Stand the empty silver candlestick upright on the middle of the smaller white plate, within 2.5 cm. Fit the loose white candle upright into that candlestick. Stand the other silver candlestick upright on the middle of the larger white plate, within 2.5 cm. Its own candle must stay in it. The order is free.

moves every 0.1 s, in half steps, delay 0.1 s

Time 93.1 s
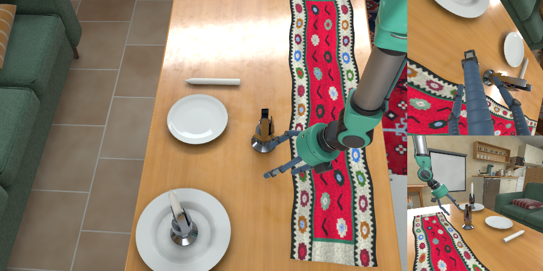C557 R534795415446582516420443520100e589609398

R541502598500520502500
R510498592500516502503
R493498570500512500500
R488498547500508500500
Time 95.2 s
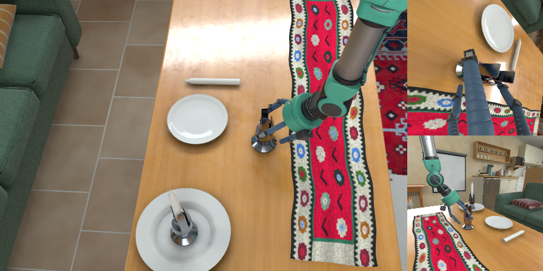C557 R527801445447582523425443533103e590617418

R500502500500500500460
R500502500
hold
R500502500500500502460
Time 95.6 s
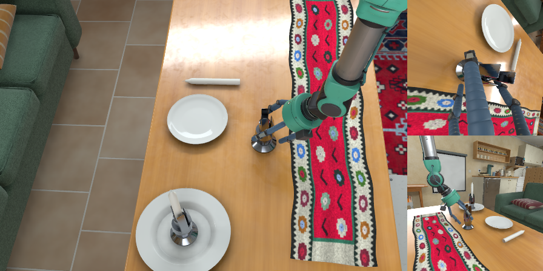C557 R526801445447582523425443533089e590617418

R500502500500500500469
R500502500500500500500
hold
hold
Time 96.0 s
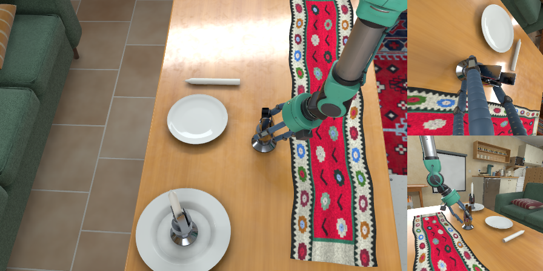C557 R526801445447582523425442532070e590617417

hold
hold
hold
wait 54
R500484500
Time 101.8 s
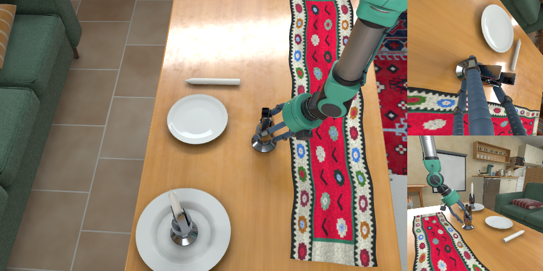C557 R526801445447582523425442532070e590617417

R496464501
R476444511
R457440518
R430450529
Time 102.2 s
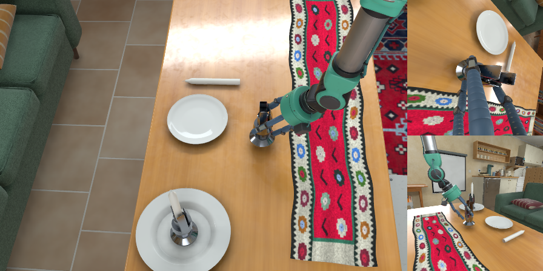C557 R522791447447582523425442533070e592608417

R410468536
R400484541
R402488541
R412492537
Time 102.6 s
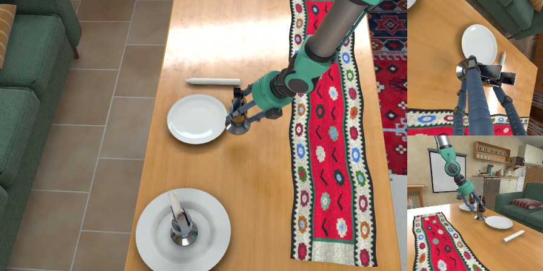C557 R504786455448582522425443533070e588608418

R421494536
R418496538
R412502541
R423518534
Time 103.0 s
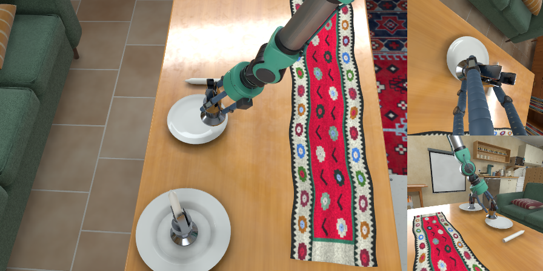C557 R485786463448582523425443533070e583614421

R442534525
R470540514
R489534505
R500518500
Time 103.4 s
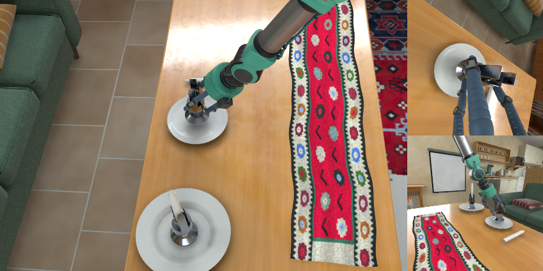C557 R474793468448582523425443533070e577625424

R502506498
hold
hold
hold
hold
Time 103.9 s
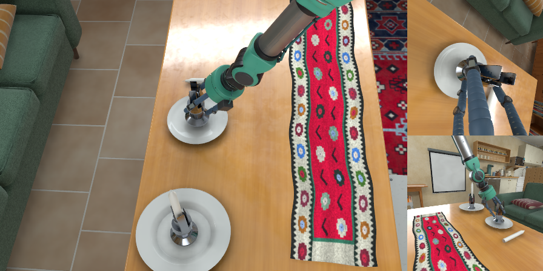C557 R474795468447582523425442533070e576628424

hold
hold
hold
R500500500
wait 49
R500508500
R500518500
R502520500
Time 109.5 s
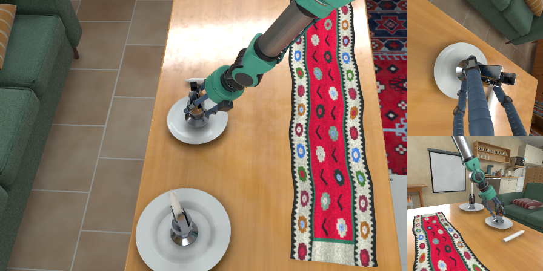C557 R474796468447582523425443533070e576628424

R502516498
R502514498
R500512500
hold
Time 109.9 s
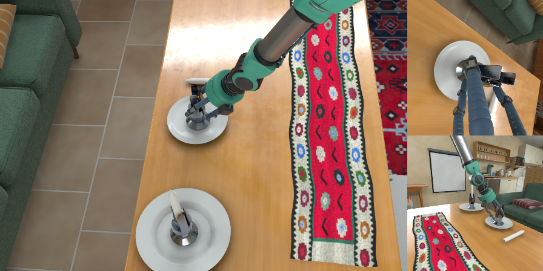C557 R474800468447582523425442532070e575632424

hold
hold
hold
hold
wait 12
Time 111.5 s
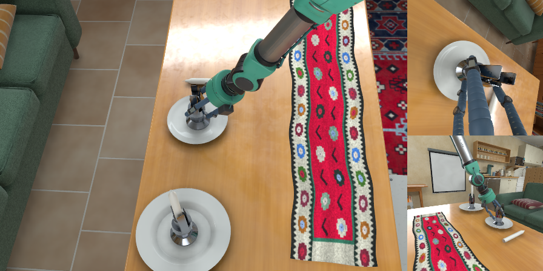C557 R474800468447582523425442532070e575632424

hold
R500504500500502500529
hold
R500504500498500500500
hold
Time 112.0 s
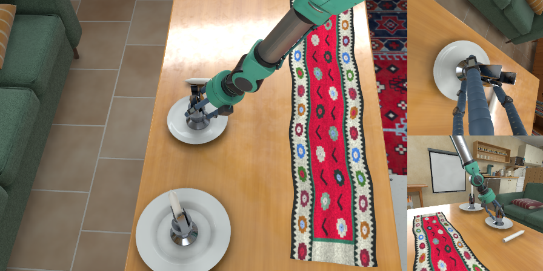C557 R474800468447582524425442533080e575632424

hold
hold
hold
hold
R513494494
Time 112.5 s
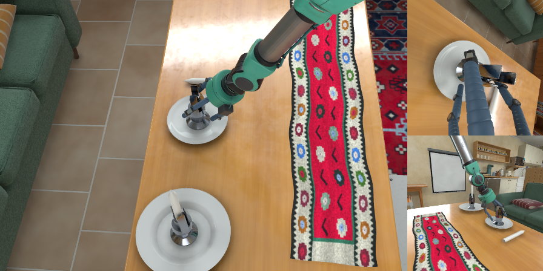C557 R474800468447582523425442533100e575632424

R530488488
R552480485498504502500
R572482489494510501496
R586490505490522503500
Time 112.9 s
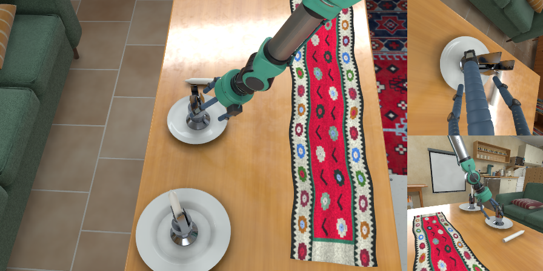C557 R482796466447582523427442535100e578627423

R588502524483534504492
R571514546478542501500
R544518560474546499495
R509520572473546494500
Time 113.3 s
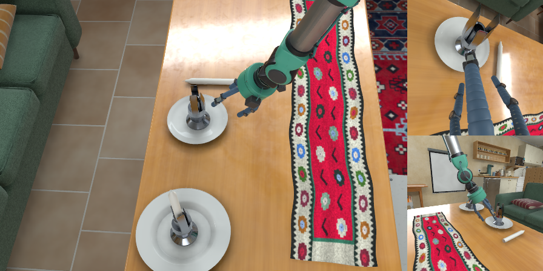C557 R499797472452584525441447561088e584621427

R480516576471544490495
R459512579472542486500
R451512578472542484500
R451510576474540482495
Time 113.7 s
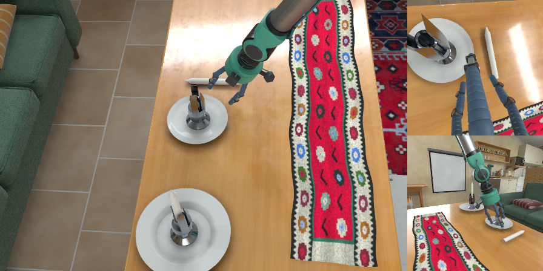C557 R494800489466592520463467587081e581626436

R454508560478536481500
R459508549482532483500
R464510544484530484497
R469508538486526486500
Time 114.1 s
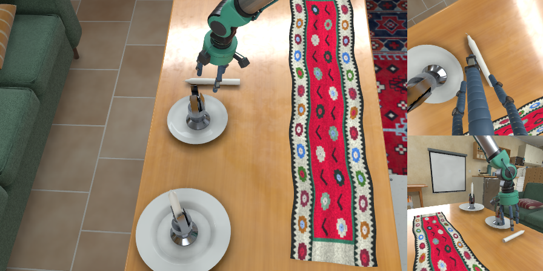C557 R484802502483598510485487598074e575639444

R474506529489522488500
R479506523491518489500
R477506523491518489500
R479508521493516491500
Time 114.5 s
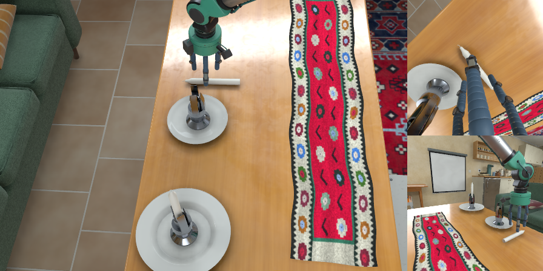C557 R479802508495600503501497600073e571655449

R483506518495514491500
R491504509497508496500e517592490
R497504504
hold
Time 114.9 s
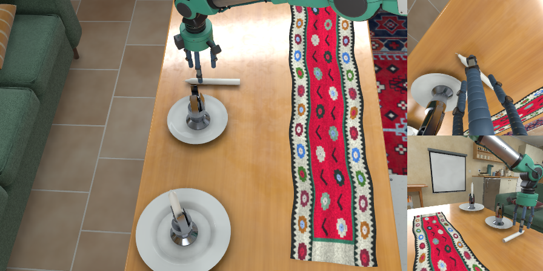C557 R476804511501600499509501600073e572673449

hold
hold
hold
R498516500
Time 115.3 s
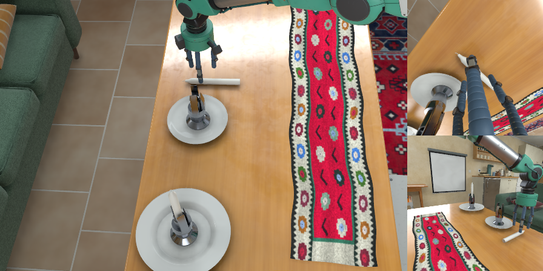C557 R476803511500600500509500600073e573676449

R500534500
R500546500
R500542500
R500538500
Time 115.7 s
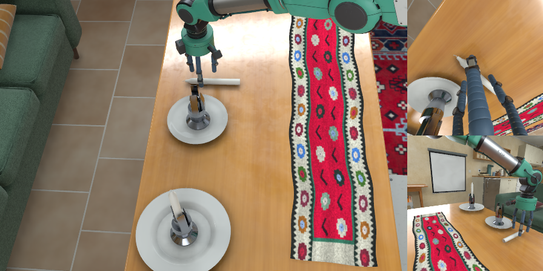C557 R476810511500600500509500600073e573682449

R498532500
R498520500
R500508500e494480503
Re491474507
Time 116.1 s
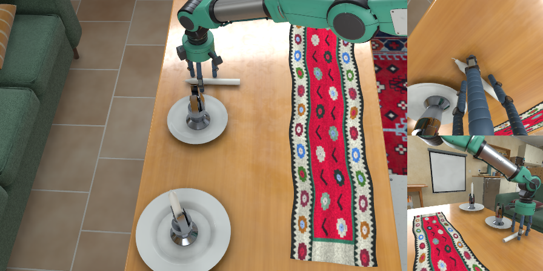C557 R476815511500600500509500600073e573689448

R500500502500500500460
R498500502500500500460
R500500500500500500460
R500504498500500500460
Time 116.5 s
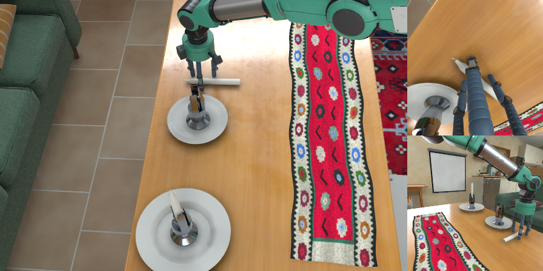C557 R476815511500600500509500600062e573687449

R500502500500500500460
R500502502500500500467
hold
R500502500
